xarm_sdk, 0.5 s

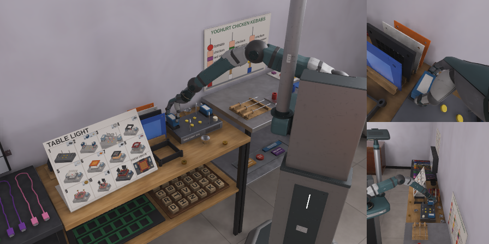R 35 738 94, -34 7 -94, 46 88 -10, 63, tips 15 5 124, 21 83 125, 5 83 123. Base. Camera -1278 1 1033, 75 38 -54, 44 -90 -3
arm.set_servo_cartesian([35.0, 737.8, 94.4, -173.8, -19.4, 150.3])
arm.set_gripper_position(561)
arm.move_thumb(14.6, 5.0, 124.2)
arm.move_index(21.0, 83.3, 125.4)
arm.move_middle(5.3, 83.4, 123.2)
base.move(0.0, 0.0, 0.0)

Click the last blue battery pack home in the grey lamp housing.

arm.set_servo_cartesian([34.9, 737.5, 99.7, -174.0, -19.5, 150.4])
arm.set_gripper_position(429)
arm.move_thumb(20.5, 64.0, 106.2)
arm.move_index(20.1, 46.5, 115.4)
arm.move_middle(5.3, 62.1, 117.4)
